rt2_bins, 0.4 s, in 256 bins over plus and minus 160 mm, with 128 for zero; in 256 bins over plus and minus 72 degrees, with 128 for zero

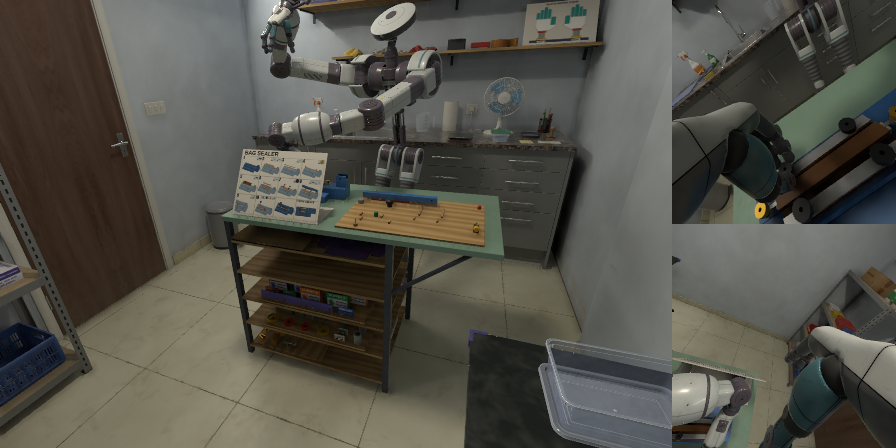R 650 -220 1495, 0 0 -100, 100 0 0, 119, tips 21 -14 152, 30 130 154, 6 130 155. L 648 -191 915, 0 -1 -100, 97 26 0, 14, tips 22 -41 153, 34 -74 155, 8 -76 154. Base. Camera 1834 1044 1395, -70 -58 -41, -63 78 -4

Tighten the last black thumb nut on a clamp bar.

0 128 128 128 128 128 128 0 128 128 128 128 128 128 128 128 128 129 127 127 128 129 82 254 128 128 128 128 128 128 128 128 128 128 128 128
